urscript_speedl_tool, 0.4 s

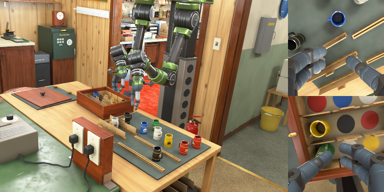R -115 541 1589, -12 99 -5, -62 -4 79, 10, tips 0 -14 146, 12 13 147, -12 13 147. L 1 509 1283, 0 100 0, 16 0 -99, 29, tips 0 24 145, 12 -23 147, -12 -23 147. Base. Camera 675, 3 34 94, 100 -9 0

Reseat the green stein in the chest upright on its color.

speedl(in_tool([-0.048, -0.030, -0.004, 0.04, -0.20, 0.13]), a=5) # right
rq_move(235) # right
set_thumb([0.000, 0.000, 0.000]) # right
set_index([0.000, 0.000, 0.000]) # right
set_middle([0.000, 0.000, 0.000]) # right
speedl(in_tool([0.000, 0.000, 0.000, 0.00, 0.00, 0.00]), a=5) # left
rq_move(196) # left
set_thumb([0.000, 0.000, 0.000]) # left
set_index([0.000, 0.000, 0.000]) # left
set_middle([0.000, 0.000, 0.000]) # left
set_base([0.000, 0.000, 0.000])
